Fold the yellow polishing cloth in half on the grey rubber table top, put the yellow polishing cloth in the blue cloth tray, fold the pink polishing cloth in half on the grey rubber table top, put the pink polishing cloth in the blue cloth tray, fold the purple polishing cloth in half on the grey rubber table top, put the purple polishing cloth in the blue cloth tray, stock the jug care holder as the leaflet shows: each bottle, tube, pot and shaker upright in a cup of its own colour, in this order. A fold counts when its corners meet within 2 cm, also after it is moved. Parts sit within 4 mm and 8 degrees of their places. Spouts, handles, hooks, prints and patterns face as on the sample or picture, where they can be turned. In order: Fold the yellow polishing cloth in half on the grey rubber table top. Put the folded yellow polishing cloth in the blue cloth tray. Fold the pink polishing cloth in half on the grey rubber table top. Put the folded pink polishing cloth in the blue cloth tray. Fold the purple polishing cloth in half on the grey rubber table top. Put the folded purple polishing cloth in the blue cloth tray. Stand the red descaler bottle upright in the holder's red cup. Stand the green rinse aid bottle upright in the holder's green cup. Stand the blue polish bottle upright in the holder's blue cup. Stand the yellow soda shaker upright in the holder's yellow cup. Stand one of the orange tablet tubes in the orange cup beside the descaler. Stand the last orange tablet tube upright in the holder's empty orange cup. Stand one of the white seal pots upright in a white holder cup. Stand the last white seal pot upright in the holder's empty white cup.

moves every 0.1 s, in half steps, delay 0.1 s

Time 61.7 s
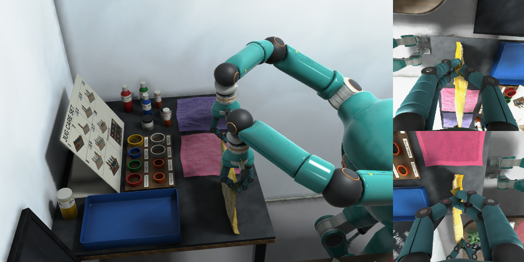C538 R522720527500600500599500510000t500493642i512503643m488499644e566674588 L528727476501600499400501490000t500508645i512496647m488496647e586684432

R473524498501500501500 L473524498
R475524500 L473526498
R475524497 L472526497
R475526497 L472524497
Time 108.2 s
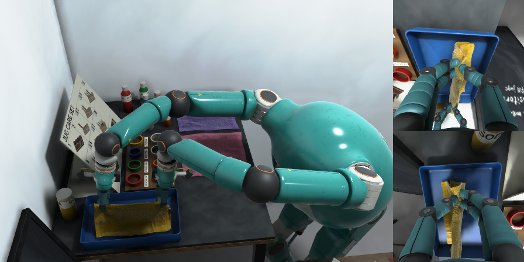C538 R424750484480598493489504599000t500492647i512508647m488506648e483699546 L471751485484599494511496401000t500508646i512494647m488494647e539690442

R497500517501500499500 L500500514501500501500
R497500520 L500500514
R497500520500500497500 L498502513
R497500520 L497500514
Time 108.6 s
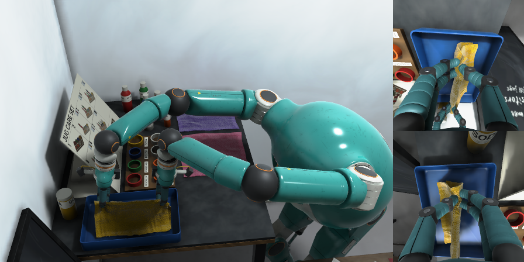C538 R424750487481598494489504599000t500492647i512508647m488506648e482698549 L471751487483598495511497401000t500508646i512494647m488494648e539690444

R498500518 L500500514
R498500513 L501500510
R498500507 L500500506
hold
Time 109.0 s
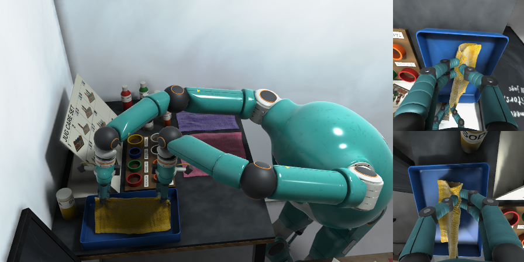C538 R424750491482598494489504599000t500492647i512508647m488506648e482698552 L470751490483598495511497401000t500508646i512494647m488494648e538690446

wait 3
Rt500515493i500489495m500489495
Rt500513494i500491496m500491496
Rt500511496i500492497m500492497
Rt500509496i500493497m500493497
Rt500509497i500494498
Rt500508497m500494498
Ri500495498
Rt500507497m500495498
R499500501
R496500501i500495498
R493502501
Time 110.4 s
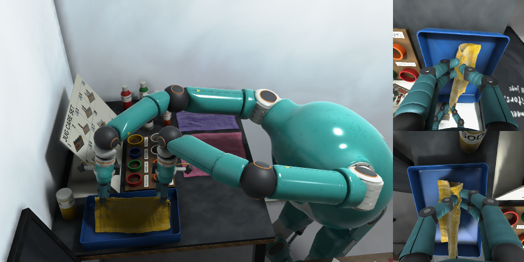C538 R423750492482598494489504599000t500491647i512509648m488507648e482698552 L470751490483598495511497401000t500508646i512494647m488494648e538690446

R494502500t500506497
R493500501
R493500501
R493502501
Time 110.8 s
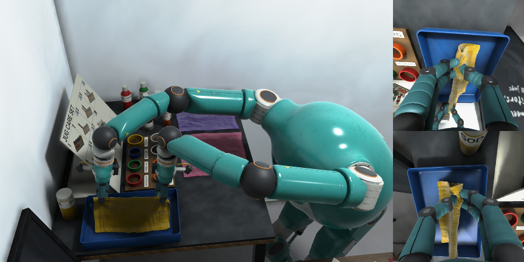C538 R422750491482598494489504599000t500491647i512508648m488507648e482699551 L470751490483598495511497401000t500508646i512494647m488494648e538691446

R490502501
R490500501500500500500
R490500501
R489502503
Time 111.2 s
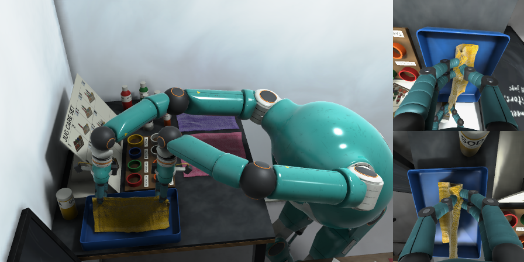C538 R421750491482598494489504599000t500491647i512508648m488507648e482699550 L470751490483598495511497401000t500508646i512494647m488494648e538691446

R490502504501500501500
R490500504
R487500504
hold
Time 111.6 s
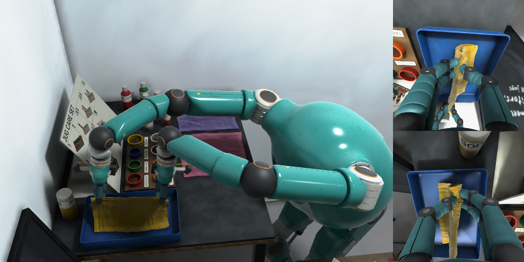C538 R420750491483598494488504599000t500491647i512508647m488507648e482700549 L470751490483598495511497401000t500508646i512494647m488494648e538691446

R491502503t500507498
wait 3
Rm500496498
hold
R496498501t500509496i500494498m500493497 Lt500484492i500511495m500513494
R497496500t500512494i500491496m500490496 L504496499t500485492
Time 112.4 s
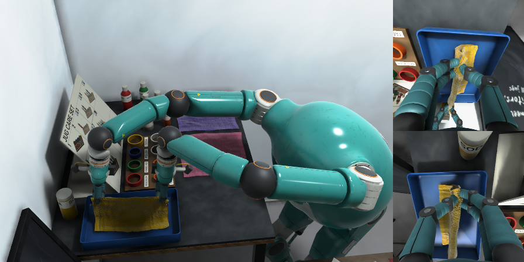C538 R419750492482598494489504599000t500492647i512508647m488507648e482700548 L470751490483598495511497401000t500508646i512494647m488494648e538691446

R500492497t500514493i500490495m500489495 L503492497t500485493i500510496
R501488496500500503500 L503490497t500486493m500512495
R503486494i500490496 L504488496
R504484493499502504500 L504484496499500501500i500509496
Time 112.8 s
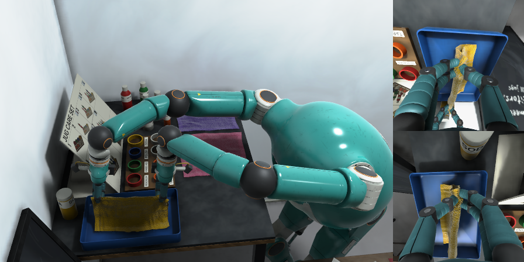C538 R420748491481598494488504599000t500493646i512507647m488507647e482699547 L470749489483598495511497401000t500508646i512494647m488494648e539690446

R506482489 L504482493m500511495
R505480485499500504500 L504482490
R505480479497500506500 L502482487
R503480477494500506500 L502480484499500501500t500487494
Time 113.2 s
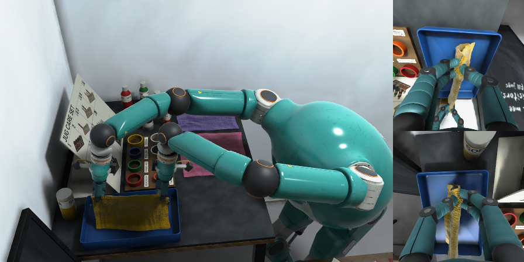C538 R421745488479598493489504599000t500493646i512507647m488507647e483697547 L471746488482598494511496401000t500508646i512494647m488494648e540688445

R502480473493500504500 L503480480496500501500
R502480470494500506500 L503482477496500501500
R502482468493500507500 L503484475
R501486466491500506500 L505484473499500501500
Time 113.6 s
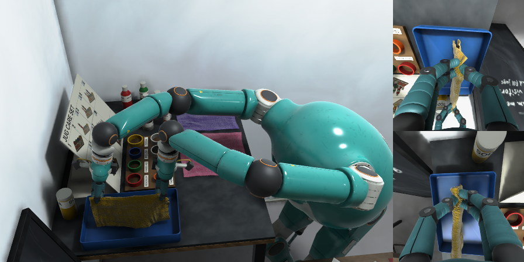C538 R421741483475596489489508599000t500493646i512507647m488507647e484695545 L471742484481598492511494401000t500508646i512494647m488494648e541686443

R502490465491498506500 L505488473497500503500
R502492465493498507500 L503492472496500501500
R503496463493500507500 L503494469
R504498460491500506500 L503496466497500500500
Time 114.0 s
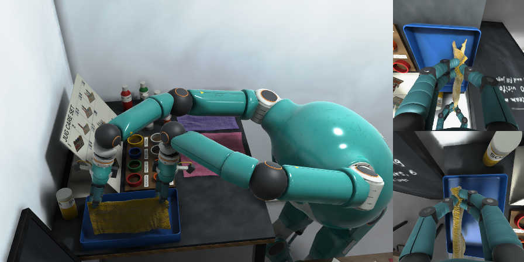C538 R422738475471594483487514598000t500493646i512507647m488507647e485695542 L472739478480598490511493401000t500508646i512494647m488494648e543684438

R504500458491500506500 L505500462
R505502459491500508500 L506500463497498500500
R502504470493500507500e503496494 L505502473497498500500
R499504487494500503500 L503504489497500500500
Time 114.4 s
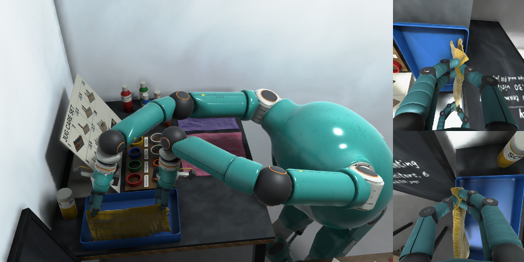C538 R423738466467592477486519597000t500493646i512507647m488506647e486696539 L473738470480597489512491401000t500508646i512494647m488494648e546683433

R499508504 L500512506
R497520520503500497500 L498522521
R494522528506500494500 L498526530
R494520531506500494500 L498522532503500500500
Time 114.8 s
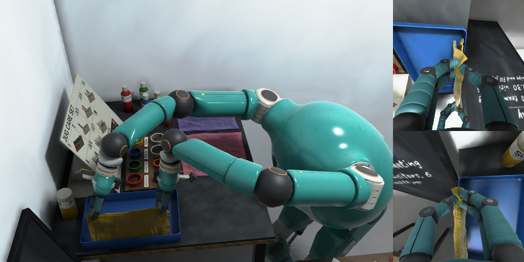C538 R423740465466591476486520597000t500493646i512507647m488506647e486695540 L473741470480597488511490401000t500508646i512494647m488494648e545684434

R494518534507500493500 L498518532504500499500
R495516535507500493500 L498516535503500497500
R495516535509500494500 L498518535503500497500
R494518534509500494500 L498518532503500497500
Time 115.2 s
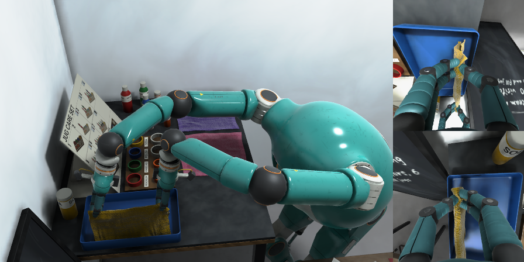C538 R422744472471594480487516598000t500493646i512507647m488507647e484697543 L472745477481598489511491401000t500508646i512494647m488494648e542686438

R494520531507502493500 L499520531503500497500
R495522530506502494500 L500524528504500499500
R495524530506500494500 L500526528504500499500
R495526530506500494500 L500526528503500497500
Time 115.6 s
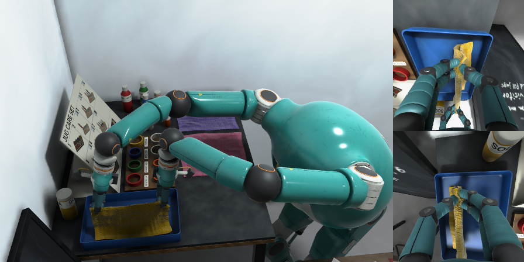C538 R421749480475596486488511599000t500493646i512507647m488507647e483699546 L471750484482598492511494401000t500508646i512494647m488494648e540690442

R495526527506500494500 L500526528504500496500
R495528527506500494500 L500528525
R495530527504500493500 L500530525503500497500
R495528527504500493500 L498528527503500497500
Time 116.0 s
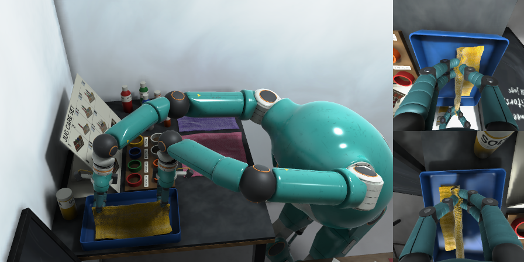C538 R421754484479597489488508599000t500493646i512507647m488507647e482701547 L471755489484599494511496401000t500508646i512494647m488494648e538693445

R495528527504502496500 L498528527501500496500
R495528527504502496500 L498528524501500496500
R495526524504500496500 L500526523501500496500
R497524523 L500524523503500497500
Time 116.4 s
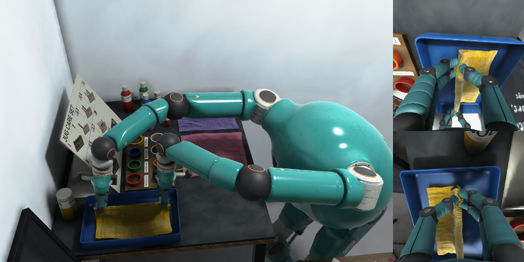C538 R420760490483598492489506599000t500493646i512507647m488507647e481704550 L470761495487599495511497401000t500508646i512494647m488494648e535697451

R497522520503500497500 L501522521503500497500
R497520517503500497500 L500518517501500496500
R498518513503500497500 L500516514
R497514514 L501514513
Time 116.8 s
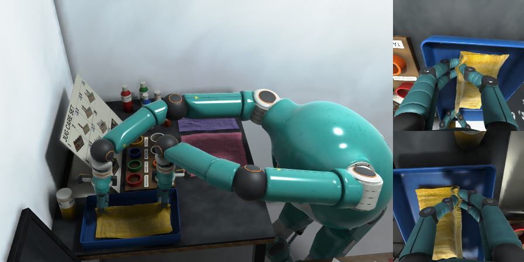C538 R420765494485599494489504599000t500493646i512507647m488507647e480706551 L470765498489599496511497401000t500508646i512494647m488494648e534700454

R498512513503500497500 L501512513
R498508510 L500510508501500499500
R499506504 L500506506
hold
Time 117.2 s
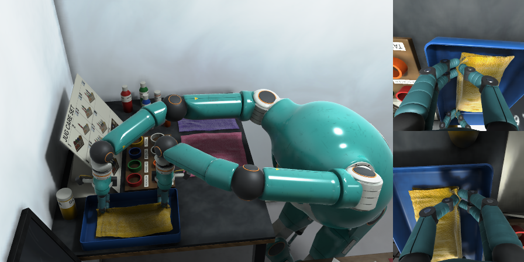C538 R420767496487599495489503599000t500493646i512507647m488507647e480707552 L470768500490599497511498401000t500508646i512494647m488494648e534702455

L503502503
hold
hold
R501500501 L501502501
Rt500507496i500496497m500495497 L499502501499500499500t500493496i500503498m500505497
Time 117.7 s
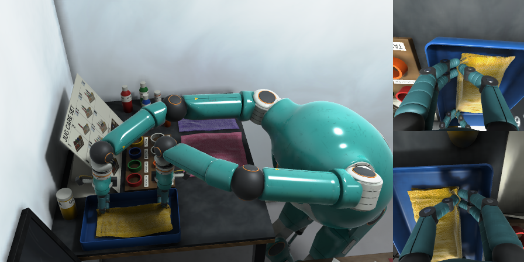C538 R420767496487599495489503599000t500493646i512507647m488507647e480707552 L470768500490599497511498401000t500508646i512494647m488494648e534702455

R501500501t500496498i500505499m500505499 Lt500504498i500494499m500495498
R501498501t500488499i500511499m500511499 L501500501t500511499i500488500m500488499
R500496503t500487500i500512500m500513500 L501498501t500512500i500487501m500487500
R500496503 L499494501i500490501
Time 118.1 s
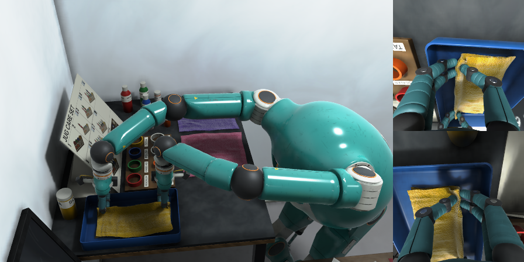C538 R420767496487599496489503599009t500486645i512513646m488512646e480707552 L470768500491599496511497401009t500514645i512488646m488488646e534702456

Rt500496500m500505500 Lt500504500i500496500
Ri500501500 Li500497500m500499500
R500500500
Li500498500
hold
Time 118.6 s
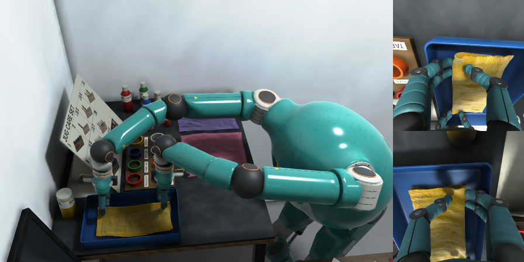C538 R420766496487599496489503599023t500480645i512519646m488519646e480707552 L470767501491599496511497401022t500520645i512481647m488481647e534702457

R500492500 L501492501
R500480500 L500480503i500501500
R503466500 L499468501501500501500i500501500
R504458499 L500458500
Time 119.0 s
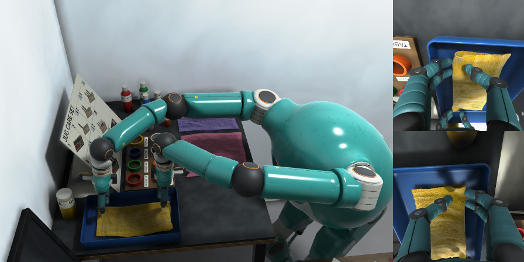C538 R420762496487599496489503599023t500480645i512519646m488520646e480705552 L469763501490599497511498401022t500520645i512481647m488481647e534700457

R507456493500500503500 L504456493501500499500
R512456489 L506456486501500496500
R516458485500500503500 L510458479500500494500
R519460476m500499500 L513460471501500496500
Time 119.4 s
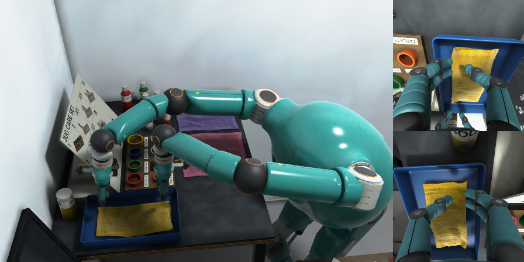C538 R422754494485599495489503599023t500480645i512519646m488520646e481701552 L470755499492600498511499401022t500520645i512481647m488481647e535696456

R519466476499500501500 L515466469501500496500
R517474478499500501500 L513474471
R512484486 L509484480
hold
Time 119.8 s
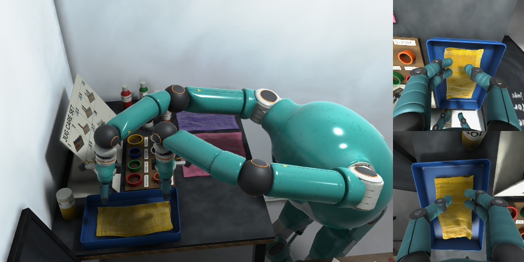C538 R426747490484599495489504599022t500480645i512519646m488519646e482697551 L474748493494600498511499401022t500520645i512481647m488481647e537692450

hold
hold
R500500500 L500500500
B499500499
B491501490
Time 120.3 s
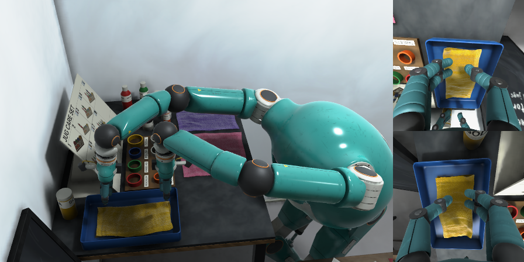C538 R426747489484599495489504599022t500480645i512519646m488519646e482697551 L474747492494600498511499401022t500520645i512481647m488481647e537691449

B478504474
B465507458
L508494503500502500500 B454510445
L504498501 B446512436
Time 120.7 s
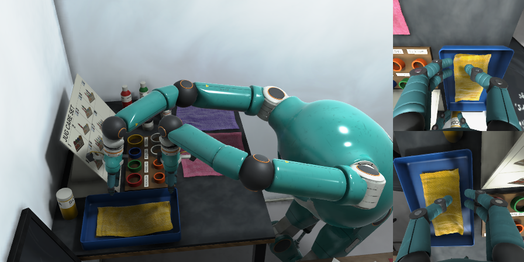C538 R432747505484599496496503600022t500480645i512519646m488519646e493697562 L479748504494600499504499400022t500520645i512481647m488481647e540691457

L503500500500500500500 B444512433
B447511436
B452510443
B462508455
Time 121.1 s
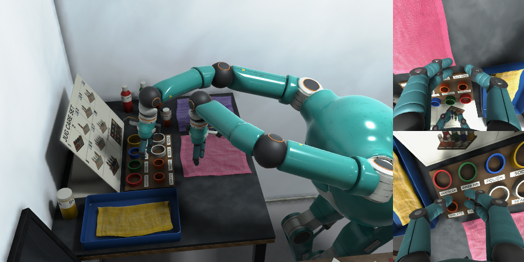C538 R456746546483599499516504599022t500480645i512519646m488519646e526697590 L502747536495600500483499401022t500520645i512481647m488481647e552692477

B474505469
B488502485
hold
hold
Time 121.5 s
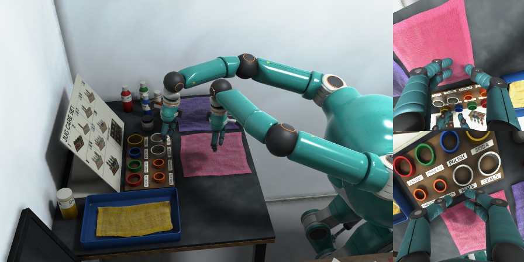C538 R471746565483598501526504597022t500480645i512519646m488519646e545697601 L516747550494600500473499404022t500520645i512481647m488481647e559691486

hold
hold
hold
hold
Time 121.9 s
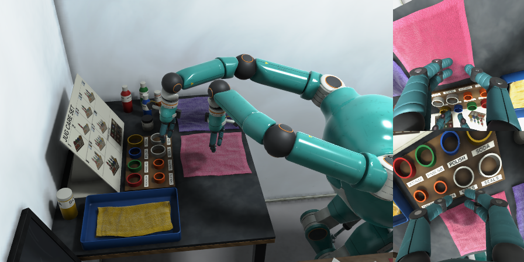C538 R470747564483599501525504597022t500480645i512519646m488519646e544697601 L515747549495600500474499404022t500520645i512481647m488481647e559692486

hold
hold
R504498504500502500500t500497500i500502500m500503500 L501498499500502500500t500502500i500497500m500497500
R508496506499506499500 L504496496500506500500
R514494512499510496500t500498500 L509494494500510500500t500502500m500498500
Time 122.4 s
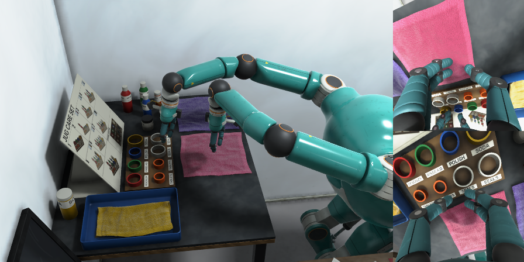C538 R470747564483599501526504596023t500479645i512519646m488519646e544696601 L515747549495600501473499404023t500520645i512481647m488481647e559692486

R518494516499514496500 L510492493499514499500i500499500
R524494519499518496500 L513492490499518499500
R529492522497520494500 L516492490500520497500
R535492525499522493500 L517492489500522497500
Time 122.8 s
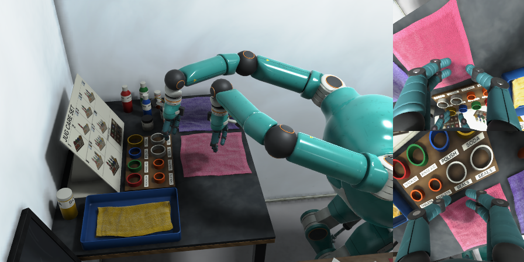C538 R474745568486599502536504593027t500477645i512521646m488521646e546695606 L518746548495600500463499407027t500522645i512478647m488479647e559690483

R538494525499524493500 L519492488499524499500
R539496526497526491500 L520494489499524499500
R541496528497526491500 L519494490499524499500
R542496526496524493500 L519498490499524496500
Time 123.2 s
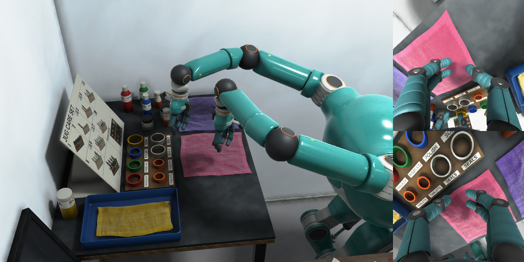C538 R483744574492600502555503584027t500477645i512521646m488522646e550693616 L522744545497600501446499416027t500522645i512478647m488479647e559689478

R543498525496524493500 L519498493499524496500
R543498525497524491500 L518498496499524499500
R543500525499524493500 L520498498499526499500
R546500525499524493500 L518500499499526499500
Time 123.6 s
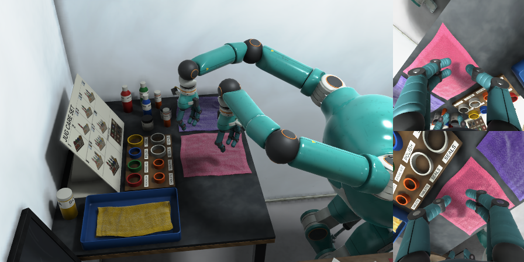C538 R492744579497600501568502574027t500477645i512521646m488522646e553692623 L526744544499600500433499426027t500522645i512478647m488479647e559689476

R546500525499526496500 L518502499500524497500
R548502523500526497500 L518504502499524499500
R551504524499526499500e535490542 L520504503500526500500
R552506525499526499500 L520506503500526500500
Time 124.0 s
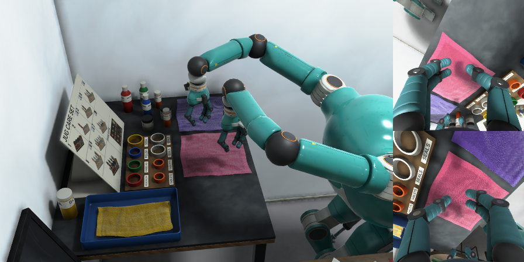C538 R502744584499600501580500559027t500477645i512521646m488522646e559691632 L530744544500600500420500440027t500522645i512478647m488479647e558689475

R552508525499526499500 L520508500500526500500
R553512524501524499500 L520512500500526500500
R556512524501524499500 L520514503500526500500
R559514524500526500500 L520516503500526500500
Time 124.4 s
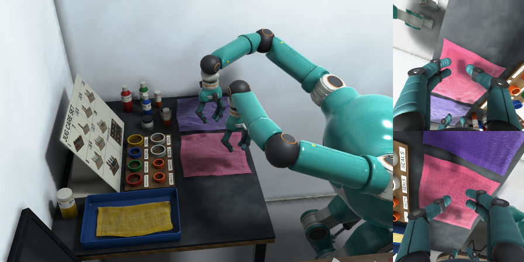C538 R514746590500600500590500543027t500477645i512521646m488522646e567691642 L534746544500600500409500458027t500522645i512478647m488479647e558690473

R559516524499526499500 L521518502500526500500
R555516522500524497500 L520518500500524500500
R552516519501522499500 L518516502500522500500
R546514516500520500500 L516514502500518500500
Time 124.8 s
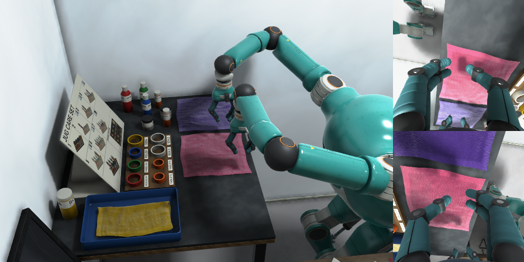C538 R527749595500600500597500524027t500477645i512521646m488522646e577692650 L539749545500600500403500476027t500522645i512478647m488479647e557692472

R538512513499516499500 L513514502500514500500
R527510510499510499500 L508510500499512499500
R518506507500508500500 L506508500499508499500
R511502503
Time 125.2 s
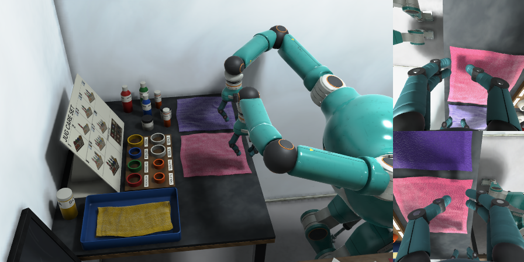C538 R535752598500600500599500512027t500477645i512521646m488522646e583694655 L542752545500600500401500488027t500522645i512478647m488479647e557694472

hold
R500500500
hold
hold
R500514500 L499512499
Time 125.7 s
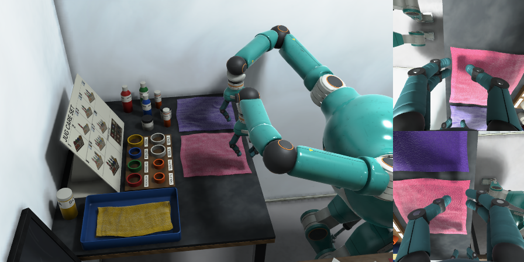C538 R536752598500600500599500510027t500477645i512521646m488522646e584694656 L542753545500600500401500489027t500522645i512478647m488479647e557694472

R501528499500500497500 L497528497501502499500
R503538500 L496540496
R503544497 L494544497501500499500
R504548499501500499500 L494546497
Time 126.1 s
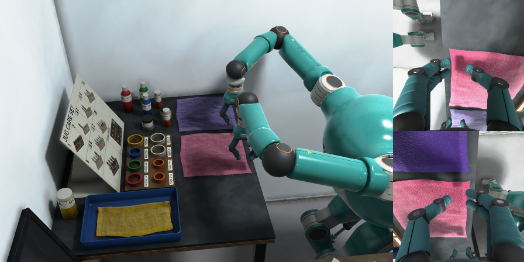C538 R537757598501600500599499510027t500477645i512521646m488522646e584695656 L542758545501600500400501490027t500522645i512478647m488479647e556697471

R504546499 L496546496
R503540497500500497500e492498494 L494540497501500499500
R503530497e493500496 L496532499
R501516499e497504500 L499518499
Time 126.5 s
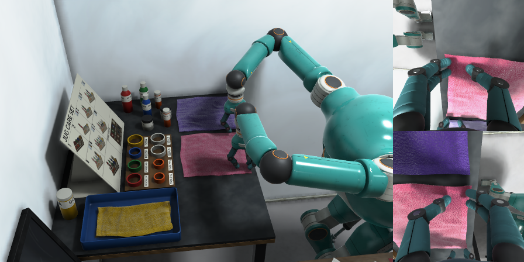C538 R538768598503600501599497510027t500477645i512521646m488522646e582696655 L540769544502600501401502490027t500522645i512478647m488479647e555704470

Re500500500 L500506500
hold
R500500500
hold
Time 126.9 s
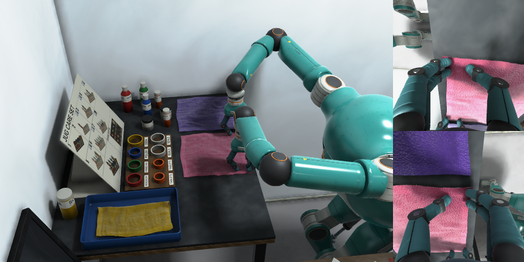C538 R538769597503600501599497510027t500477645i512521646m488522646e581696655 L540770544502600501401502490027t500522645i512478647m488479647e554704470

R500502500 L500502500
R500504500
L500504500
R500504500 L500504500
R500504500 L500506500
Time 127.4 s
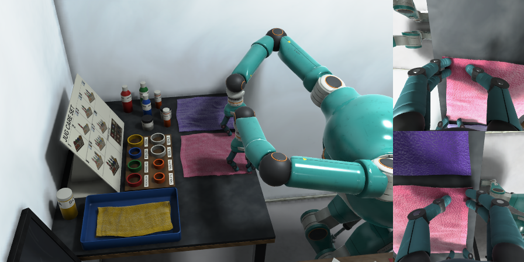C538 R538770597503600501599497510027t500477645i512521646m488522646e581697655 L540771544502600501401502490027t500522645i512478647m488479647e554704470

R500504500
R500504500 L500504500
R500504500
L500504500
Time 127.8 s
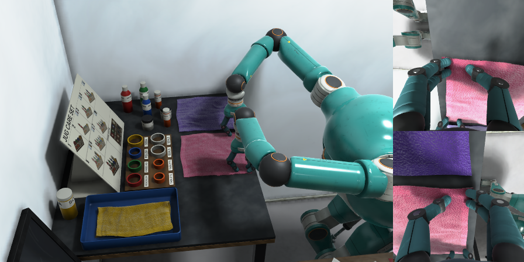C538 R538771597502600501599498510027t500478645i512521646m488522646e581697655 L540771544502600501401502490027t500522645i512478647m488479647e554705470

R500504500 L500504500499500499500
hold
Lt500501501
hold
Rt500499501
hold
L500504500500500500500
